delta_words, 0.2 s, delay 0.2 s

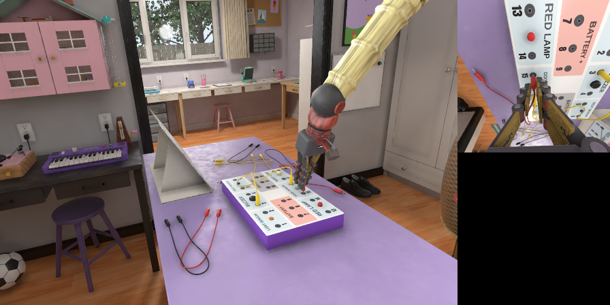R 206 395 804, -13 94 32, -94 -1 -34, 10. Base. Camera 490, -2 34 94, 100 6 0

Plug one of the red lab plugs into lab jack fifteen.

R right 1 down 8 tipaway 0 close 9 B500500500
